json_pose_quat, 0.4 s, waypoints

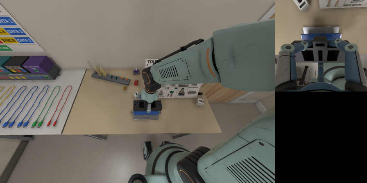R 286 148 142, -2 1 -100, -51 -86 0, 62, tips 0 -37 146, 30 13 145, -42 22 147. Base. Head 0 58. Camera 41 210 666, 53 0 -85, 0 -100 0
{"arm": {"position": [0.286, 0.148, 0.142], "rotation": [0.003, -0.965, 0.264, 0.009], "gripper": 0.062, "thumb": [0.000, -0.037, 0.146], "index": [0.030, 0.013, 0.145], "middle": [-0.042, 0.022, 0.147]}, "base": [0.000, 0.000, 0.000], "head": [-0.002, 1.012]}

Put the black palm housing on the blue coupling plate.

{"arm": {"position": [0.286, 0.148, 0.130], "rotation": [0.003, -0.964, 0.264, 0.010], "gripper": 0.048, "thumb": [0.000, -0.029, 0.144], "index": [0.017, 0.015, 0.142], "middle": [-0.020, 0.008, 0.141]}, "head": [0.006, 1.008]}
